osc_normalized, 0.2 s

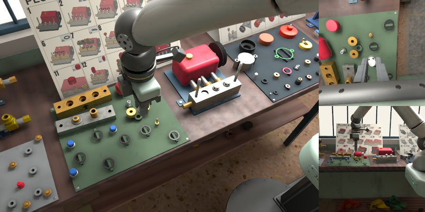R 451 -346 111, 1 0 -100, 0 100 0, 16. Camera 587 5 621, -28 -53 -80, -89 45 1

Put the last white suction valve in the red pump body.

[-0.252, -0.013, 0.118, 0.000, 0.000, 0.000, 0.74]
